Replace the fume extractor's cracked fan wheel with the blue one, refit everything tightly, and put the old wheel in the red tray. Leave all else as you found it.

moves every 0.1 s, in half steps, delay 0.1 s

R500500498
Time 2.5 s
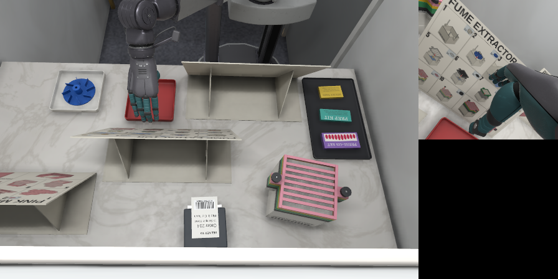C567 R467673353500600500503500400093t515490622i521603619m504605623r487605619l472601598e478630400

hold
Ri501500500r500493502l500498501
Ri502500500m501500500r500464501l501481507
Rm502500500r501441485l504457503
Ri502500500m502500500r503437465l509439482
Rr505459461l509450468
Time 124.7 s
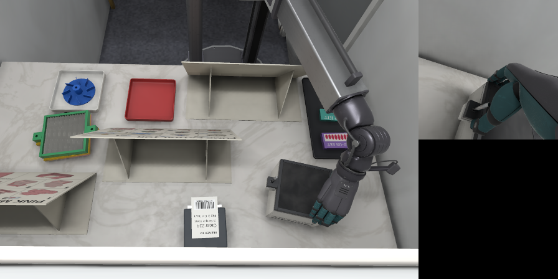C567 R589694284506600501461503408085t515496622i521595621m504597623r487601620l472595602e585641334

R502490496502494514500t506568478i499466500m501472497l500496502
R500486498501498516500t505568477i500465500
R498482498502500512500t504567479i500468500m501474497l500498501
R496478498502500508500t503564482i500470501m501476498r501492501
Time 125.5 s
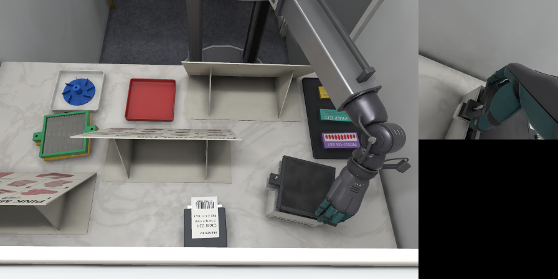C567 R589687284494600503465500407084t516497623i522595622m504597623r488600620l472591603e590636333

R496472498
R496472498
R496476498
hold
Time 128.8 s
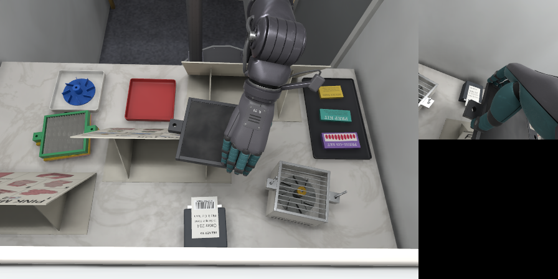C567 R523638304500600501470501404083t515497623i521594622m504596623r487599620l472591603e528594355

R401508541502498500500
R401508541500498500500
R401508541500498500500
R401508543502498500500
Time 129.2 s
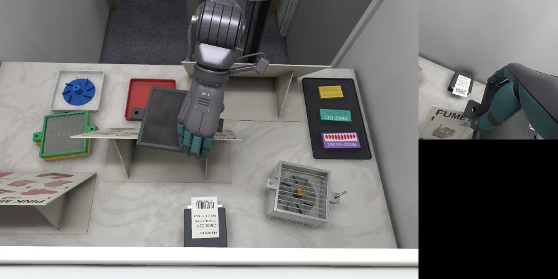C567 R501640313500600501472501404083t515497623i521594622m504596623r487599620l472591603e509596364

R401508543502498500500
R401508541502496500500
R401508541
R399508543
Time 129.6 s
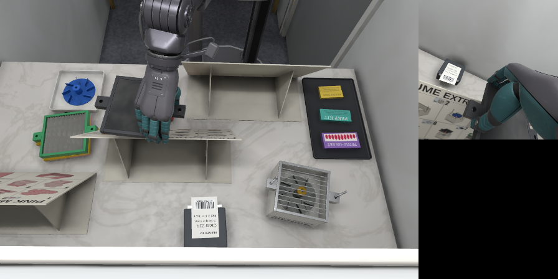C567 R480642322501600502475502403083t515497623i521594622m504596623r487599620l472591603e490598372

R399508543500498502500
R401508541500496500500
R401508539
R401512537502496500500
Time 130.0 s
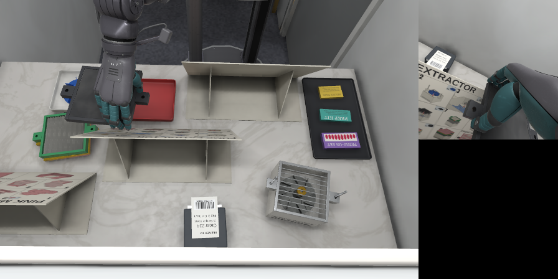C567 R458644332502600501477502403083t515497623i521594622m504596623r487599620l472591603e471599380

R401516535502494500500
R401518531500494500500t504566478r500489502
R399522527500492500500
R401530519502490498500
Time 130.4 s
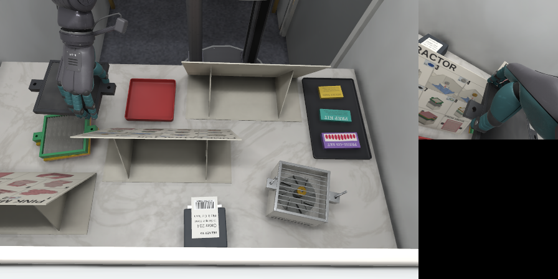C567 R436647340503600502481502402083t515497623i521594622m504596623r487599620l472591603e451602386

R406542509502488498500
R416560499500486498500
R432576494500486498500
R450590490500488498500
